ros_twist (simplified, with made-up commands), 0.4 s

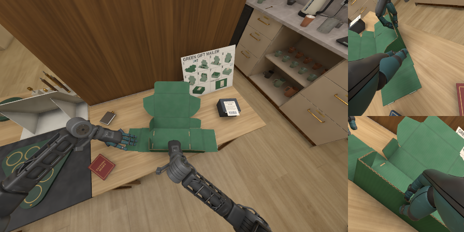R 389 10 830, 7 2 -100, 99 9 7, 0, tips 16 40 124, 22 52 125, 3 51 125, -13 49 121. L 415 317 863, -1 19 -98, -8 98 19, 28, tips 56 -104 74, 27 -143 97, 4 -150 106, -17 -145 97. Base. Head 0 60. Camera 227 0 1504, 50 0 -87, 0 -100 0

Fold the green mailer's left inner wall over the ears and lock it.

right_twist: {linear: {x: 0.008, y: 0.002, z: 0.057}, angular: {x: 0.00, y: 0.00, z: 0.00}}
right_gripper: {position: 0.000}
right_thumb: {thumb_x: 0.000, thumb_y: 0.000, thumb_z: 0.000}
right_index: {index_x: 0.000, index_y: 0.000, index_z: 0.000}
right_middle: {middle_x: 0.000, middle_y: 0.000, middle_z: 0.000}
right_ring: {ring_x: 0.000, ring_y: 0.000, ring_z: 0.000}
left_twist: {linear: {x: 0.001, y: 0.188, z: -0.115}, angular: {x: -0.50, y: -0.04, z: 0.00}}
left_gripper: {position: 0.028}
left_thumb: {thumb_x: 0.000, thumb_y: 0.000, thumb_z: 0.000}
left_index: {index_x: 0.000, index_y: 0.000, index_z: 0.000}
left_middle: {middle_x: 0.000, middle_y: 0.000, middle_z: 0.000}
left_ring: {ring_x: 0.000, ring_y: 0.000, ring_z: 0.000}
cmd_vel: {linear: {x: 0.000, y: 0.000}, angular: {z: 0.000}}
head: {pan: 0.00, tilt: 0.00}
